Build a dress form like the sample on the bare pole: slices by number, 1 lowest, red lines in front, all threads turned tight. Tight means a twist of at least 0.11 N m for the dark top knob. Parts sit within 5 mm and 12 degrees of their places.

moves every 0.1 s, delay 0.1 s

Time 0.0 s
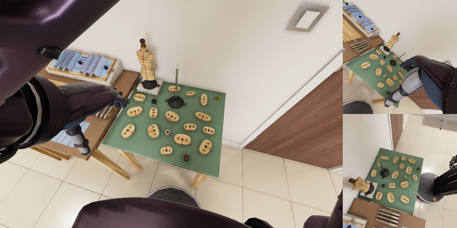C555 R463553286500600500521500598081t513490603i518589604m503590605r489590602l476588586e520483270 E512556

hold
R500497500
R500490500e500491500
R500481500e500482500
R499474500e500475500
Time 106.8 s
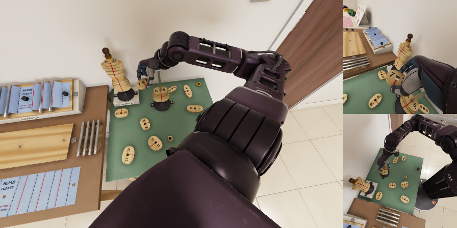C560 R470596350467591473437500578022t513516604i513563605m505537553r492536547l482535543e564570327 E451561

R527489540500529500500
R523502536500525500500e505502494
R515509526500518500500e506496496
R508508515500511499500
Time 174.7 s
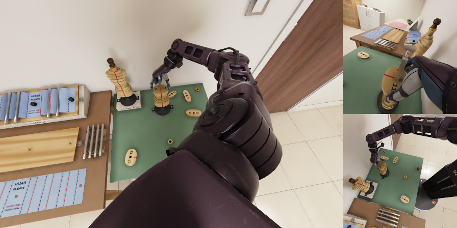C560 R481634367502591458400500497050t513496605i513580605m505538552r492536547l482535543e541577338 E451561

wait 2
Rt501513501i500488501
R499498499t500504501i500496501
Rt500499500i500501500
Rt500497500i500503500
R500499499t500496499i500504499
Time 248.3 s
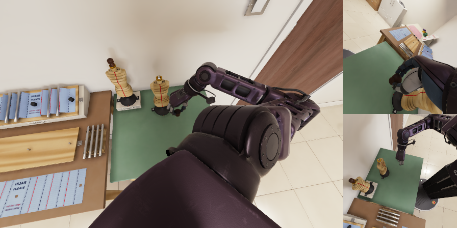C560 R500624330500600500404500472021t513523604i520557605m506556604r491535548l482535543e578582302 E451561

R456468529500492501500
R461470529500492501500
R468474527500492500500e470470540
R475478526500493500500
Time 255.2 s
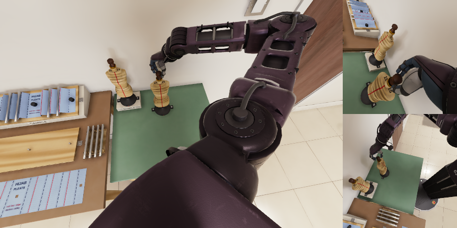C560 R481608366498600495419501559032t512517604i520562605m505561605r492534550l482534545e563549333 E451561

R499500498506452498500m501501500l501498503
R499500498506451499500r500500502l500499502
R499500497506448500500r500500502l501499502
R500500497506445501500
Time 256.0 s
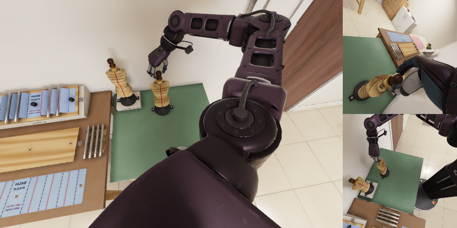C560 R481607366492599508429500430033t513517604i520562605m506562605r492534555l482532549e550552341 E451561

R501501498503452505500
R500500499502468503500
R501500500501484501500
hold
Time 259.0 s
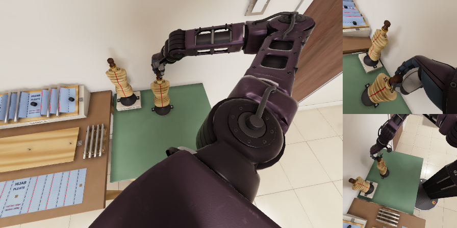C560 R481608367490599495459500591020t513522604i520554605m505555605r492535548l482535543e561549335 E451561

R501499500499549506500
R501499499500539505500
R500499499500523503500
R500500499500510501500
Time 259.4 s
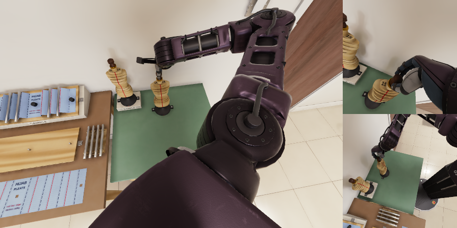C560 R481608367483598502510500600020t513521604i520553605m505554605r491535547l482535543e553550339 E451561

hold
hold
R500499500500498500500t501512497i499495498m500496498
R500499500500495499500t500504499i500498499m500498499
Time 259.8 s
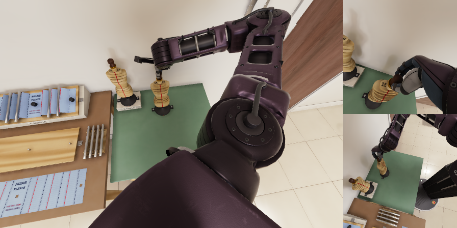C560 R481608367483598502512500599020t513521604i520553605m505554605r491535547l482535543e552550340 E451561

R500499500500486498500t500499500i500501500m500501500
R499500499500474497500t500497500i500503500m500503500
R499500499500460496500t499496500i500505500m500506500
R499500499501452495500t499495500i500509500m500508500r500500503l500500501
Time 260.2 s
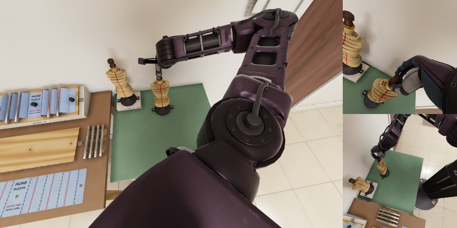C560 R481609367487599497481501598026t513517605i520556605m505557605r491535547l482535543e558549337 E451561

R499499499503449495500t500498500i500507500m500506500r500499503l500498504
R498499498504449495500i500504500r500499506l500499504
R498499498504452496500t500501500l500499502
R498499499504455497500t500501500l500500501
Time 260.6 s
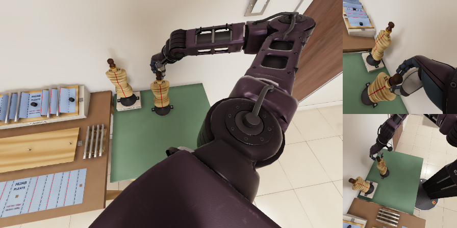C560 R481608366496600495425501566035t513515605i520563605m505563605r491534552l481533547e563549333 E451561

R499500499505457498500r500500502l501500501
R499499498505458499500l500500502
R499499498505457499500r500500502l501500501
R499500497505455499500l500500501
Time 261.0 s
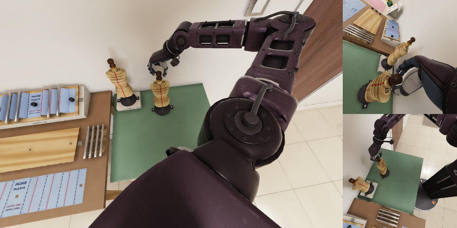C560 R481608366500600499403500524034t513516605i520563605m505563605r491534554l482533548e562549333 E451561

R500500497506451500500l501500501
R500500497506448501500
R501499498506446503500
R501499499505445504500l500500501e471499516
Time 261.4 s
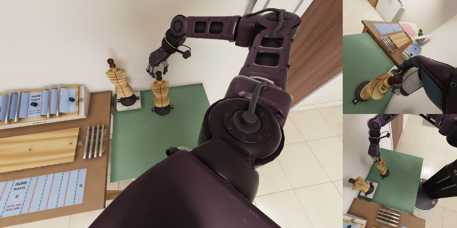C560 R481608366496600507412500453034t513516605i520563605m505563605r491534555l482533549e554550338 E451561

R501500499505445505500
R500499499504448505500
R500500499503459504500
R500500499502472503500
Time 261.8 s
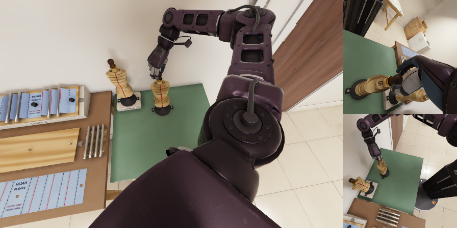C560 R482609366486599506454499411034t513516605i520563605m505563605r491534556l482533550e545550343 E451561

R501500499501486501500
R501499499501494500500
hold
hold
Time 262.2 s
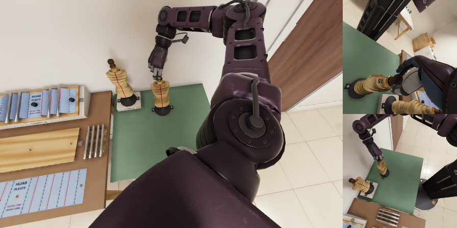C560 R482609366483598505472500404034t513516605i520563605m505563605r491534556l482533550e540548345 E451561

hold
R499500499500502500500t500510500i500490500m500490500
R499499499500504499500t500505499i500498500m500499500
R500499499500505499500t500504500i500497500m500497500
R500499499500505500500t500499500i500495500m500495500
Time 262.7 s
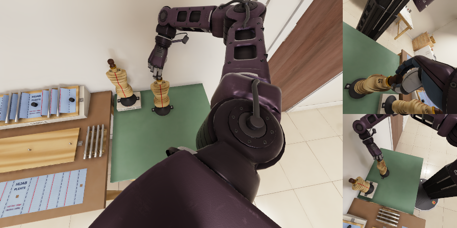C560 R482609366484599505469500405025t513521604i520558605m505559605r491534556l482533550e540548344 E451561

R500500498500505500500i500495500m500496500
R499500498500506499500i500495500m500498500
R499500499499516498500t500506499i499499499m500499499
R499499499498528497500t501512497i499497498m500497498r500500498l501500498
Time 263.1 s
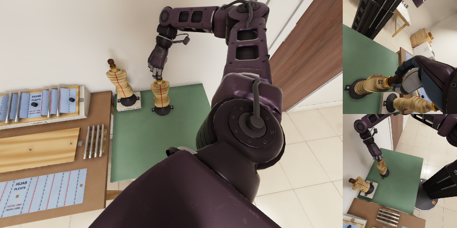C560 R482609366485599506461500408023t513520605i520555606m505557605r491534556l482533550e542548344 E451561

R499499499497543496500
R498499499496553495500i499494499m500495499r500500497
R498499499495558496500t502510498m500494499l501500498
R498499499494558497500t502511497i499492498m499493498r500500498
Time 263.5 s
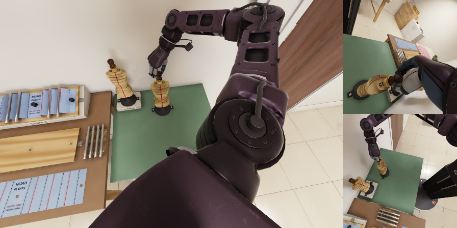C560 R481609366495600508417500444021t512523604i520556605m506557605r491534553l482533548e553548339 E451561

R498499500494555499500t502513497r500500498l500500498
R499499500494552500500t502514496m499493497r500500498l500500498
R499499500495548501500r500500498
R499499500495547501500i498492498m500494498r500500498l500500498
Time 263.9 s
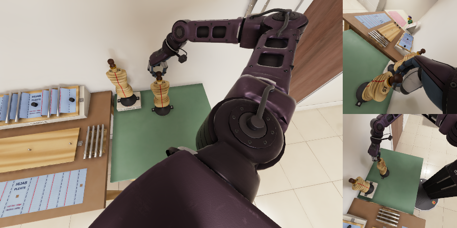C560 R481609366500600501401500511020t513523604i520556605m505556605r491534551l482533546e561549334 E451561

R499499501495546502500
R499499501495546503500r500501498l500501498
R500499501496549504500
R500499501496551505500
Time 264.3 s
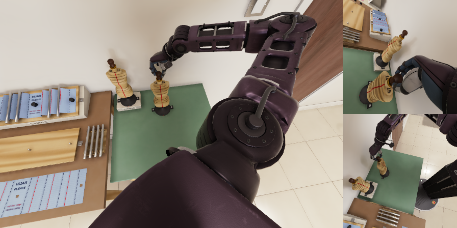C560 R481609366498600496419500559020t513523604i520555605m505556605r492534549l482534544e563549333 E451561

R500499501497555506500
R500499501498556507500t501514496r500501499l500501500
R500499501499551506500
R500499500500540505500
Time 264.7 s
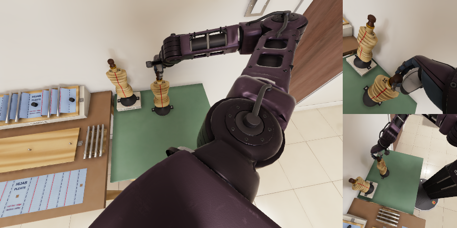C560 R481609367486599497484500599020t512522604i520555605m505555604r492535548l482535543e556550338 E451561

R500499500500524503500
hold
hold
hold
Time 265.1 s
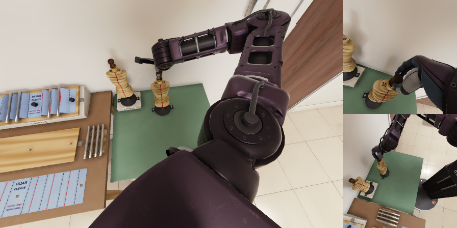C560 R481609367482598502512500599020t511521604i519554605m505555604r492536548l482535543e553550340 E451561

R500499501500498499500t502512497i500495498m500497499
R500499501500495499500t501504500i500498500m500499500
R500499501500485498500t500499500i500501500m500501500
R499500500500473497500t500497500i499504500m500503500
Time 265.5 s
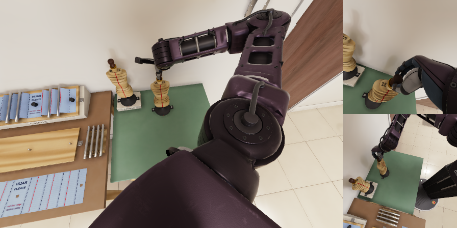C560 R481609367483599501505500600023t511519605i520554605m505555605r492536548l482535543e554550339 E451561

R499500500500460495500t499496499i500506500m500506500
R499500499501451494500t500496499i500507500r500500501l501498502
R499500499502448495500t501498500m500504501r500498505l500499502
R498500498503448496500l500498505
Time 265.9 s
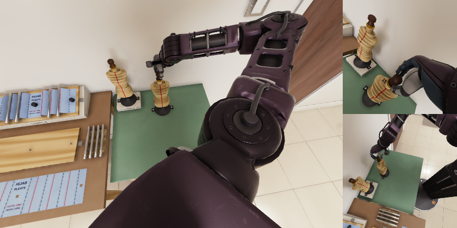C560 R481609367492600495449501586033t511515604i520561605m505561605r492535549l482534544e561550334 E451561

R498499498504452497500m501502500r500499503l500499504
R498499499504455497500t501501500r500500502l500500502
R499499499505458498500r500500502l501500501
R499500498505458498500l501500501
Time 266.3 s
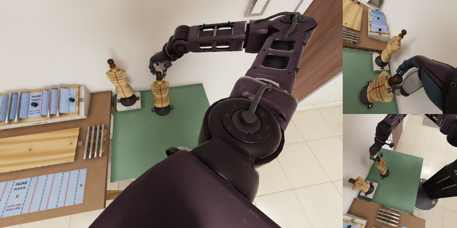C560 R481609366498600497413500549034t512516604i520562605m505562605r492534553l482533548e563549333 E451561

R500500498505456499500r500500502l501499502
R500499498505454499500r500500502
R500499498506450501500l500500501
R499499497506447502500
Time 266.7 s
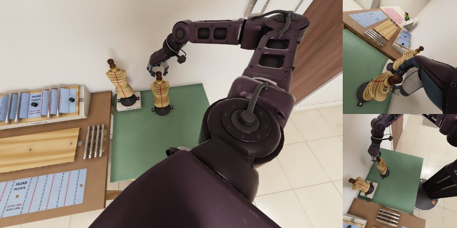C560 R481609366500600504401500485034t513516604i520562605m506563605r492534555l482532550e558550336 E451561

R500500498506445503500e474501515
R501500498506445504500
R501499499505445505500
R501500499504448505500e467501514
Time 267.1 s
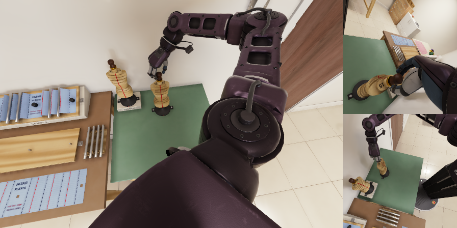C560 R482610366490599508435500424034t513516604i520562605m506563605r492534556l482533550e548551341 E451561

R500500499503460504500e472495512
R500499499502474502500
R500499499501487501500
hold
